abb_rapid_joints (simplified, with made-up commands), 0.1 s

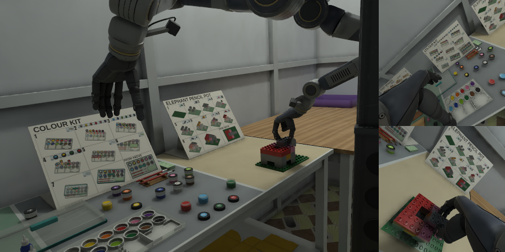R joints -4 -59 18 120 13 -25 6, 198 -295 91, 2 1 -100, 96 -29 1, 26, tips 14 27 124, 23 67 125, 6 67 124, -10 43 56, -22 42 51. L joints -2 102 102 113 -68 -98 -129, 361 401 330, 0 0 -100, -95 30 0, 96, tips 15 12 123, 21 -106 124, 4 -106 125, -13 -107 122, -28 -104 102. Torso joints 732. Base. Camera -95 856 422, 53 -82 -21, -85 -52 -9
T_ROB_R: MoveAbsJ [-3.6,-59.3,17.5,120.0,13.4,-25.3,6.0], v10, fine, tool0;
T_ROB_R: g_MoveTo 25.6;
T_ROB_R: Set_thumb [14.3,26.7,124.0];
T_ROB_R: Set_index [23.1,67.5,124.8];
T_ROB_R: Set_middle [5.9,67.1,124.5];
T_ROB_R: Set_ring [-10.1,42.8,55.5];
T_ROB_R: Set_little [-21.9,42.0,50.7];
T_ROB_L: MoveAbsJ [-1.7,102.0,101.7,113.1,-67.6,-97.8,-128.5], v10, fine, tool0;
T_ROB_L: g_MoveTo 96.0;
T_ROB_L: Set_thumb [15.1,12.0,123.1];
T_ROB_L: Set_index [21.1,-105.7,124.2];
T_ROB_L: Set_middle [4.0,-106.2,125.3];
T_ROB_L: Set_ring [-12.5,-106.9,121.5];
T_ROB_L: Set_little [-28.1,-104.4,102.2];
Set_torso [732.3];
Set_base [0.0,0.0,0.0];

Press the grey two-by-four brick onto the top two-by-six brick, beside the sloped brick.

T_ROB_R: MoveAbsJ [-4.0,-58.5,17.5,118.2,13.5,-24.8,5.9], v80, fine, tool0;
T_ROB_R: g_MoveTo 10.4;
T_ROB_R: Set_thumb [18.3,56.7,113.0];
T_ROB_R: Set_index [21.7,54.2,121.0];
T_ROB_R: Set_middle [5.5,54.0,120.0];
T_ROB_R: Set_ring [-10.7,42.2,56.0];
T_ROB_R: Set_little [-21.4,41.5,51.3];
T_ROB_L: MoveAbsJ [-1.9,102.2,101.5,113.1,-67.8,-97.8,-128.3], v10, fine, tool0;
T_ROB_L: Set_thumb [15.0,12.0,123.1];
Set_torso [731.5];
Set_base [0.2,0.1,0.0];
